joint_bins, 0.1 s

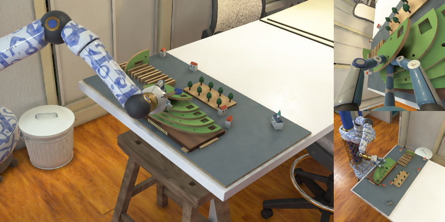R joints 17 60 -42 85 -72 -88 -129, 640 -245 81, 77 50 -40, -34 -21 -92, 9, tips 0 -18 146, 8 6 144, -8 6 145. Torso joints 584. Base. Camera -176 -1209 864, 55 63 -55, 77 -64 4

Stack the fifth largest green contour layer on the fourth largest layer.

129 128 128 128 127 127 127 53 128 128 128 129 128 129 128 128 128 128 128 128 128
